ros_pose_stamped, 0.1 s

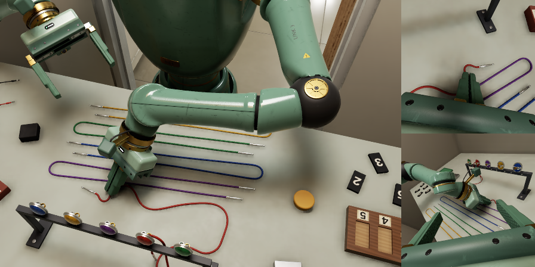R 462 -26 190, 41 80 -45, 85 -51 -13, 110. L 584 75 16, 53 -25 -81, -43 -90 0, 2. Camera 843 385 699, -54 -23 -81, -39 92 0
right_pose: {position: {x: 0.4625, y: -0.0260, z: 0.1904}, orientation: {x: -0.754, y: -0.392, z: -0.428, w: 0.307}}
right_gripper: {position: 0.1100}
left_pose: {position: {x: 0.5841, y: 0.0746, z: 0.0158}, orientation: {x: 0.928, y: -0.208, z: 0.301, w: 0.069}}
left_gripper: {position: 0.0021}

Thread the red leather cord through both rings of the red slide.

right_pose: {position: {x: 0.4625, y: -0.0258, z: 0.1904}, orientation: {x: -0.754, y: -0.392, z: -0.428, w: 0.307}}
left_pose: {position: {x: 0.5838, y: 0.0753, z: 0.0226}, orientation: {x: 0.928, y: -0.208, z: 0.300, w: 0.069}}
left_gripper: {position: 0.0019}
